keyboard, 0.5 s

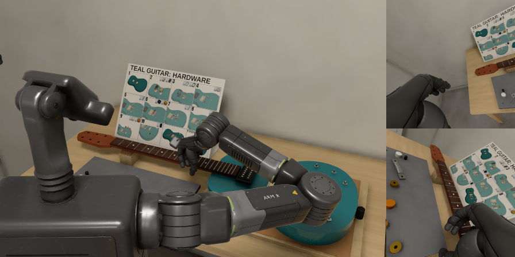R -30 709 965, -5 100 2, -46 -5 89, 31, tips 15 23 124, 24 69 125, 6 69 125, -10 40 65, -21 39 59. L -527 357 920, 1 100 1, -1 1 -100, 96, tips 15 12 123, 21 -106 124, 4 -106 125, -13 -107 122, -28 -104 102. Base. Camera 817, -1 51 86, 100 2 0

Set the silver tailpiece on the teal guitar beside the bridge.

R> a117 f1 w22 k1 e16 l1 thumb 0 -1 0 index 0 1 0 middle 0 1 0 ring 0 0 1 L> a1 w1
